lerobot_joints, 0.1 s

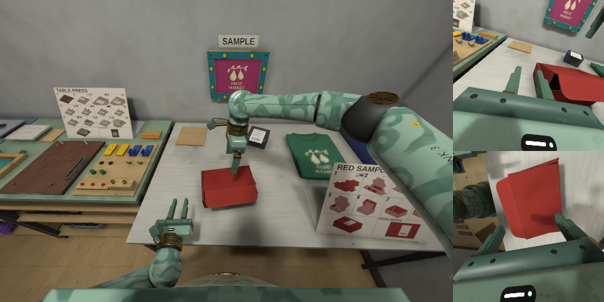R joints 93 11 -105 72 134 -90 -14, 479 -18 1037, -18 12 -98, 98 14 -16, 103. L joints 2 39 -67 117 -47 -83 123, 355 167 946, 99 3 -15, 3 -100 1, 30. Torso joints 436. Base. Head 0 47. Camera 116 0 1473, 69 0 -73, 0 -100 0
{"right_j1.pos": 93.1, "right_j2.pos": 10.8, "right_j3.pos": -104.8, "right_j4.pos": 71.5, "right_j5.pos": 134.1, "right_j6.pos": -89.7, "right_j7.pos": -14.1, "right_grip.pos": 94, "left_j1.pos": 2.1, "left_j2.pos": 39.4, "left_j3.pos": -67.2, "left_j4.pos": 116.7, "left_j5.pos": -47.1, "left_j6.pos": -83.2, "left_j7.pos": 122.6, "left_grip.pos": 27, "t1.pos": 435.8, "forward.pos": 0.0, "left.pos": 0.0, "turn_left.pos": 0.0, "pan.pos": -0.1, "tilt.pos": 46.7}

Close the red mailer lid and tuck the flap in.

{"right_j1.pos": 93.1, "right_j2.pos": 10.9, "right_j3.pos": -104.8, "right_j4.pos": 71.7, "right_j5.pos": 134.0, "right_j6.pos": -89.6, "right_j7.pos": -14.1, "right_grip.pos": 94, "left_j1.pos": 2.1, "left_j2.pos": 37.9, "left_j3.pos": -67.6, "left_j4.pos": 114.6, "left_j5.pos": -47.6, "left_j6.pos": -82.9, "left_j7.pos": 122.6, "left_grip.pos": 30, "t1.pos": 435.8, "forward.pos": 0.0, "left.pos": -0.1, "turn_left.pos": 0.0, "pan.pos": -0.1, "tilt.pos": 46.7}
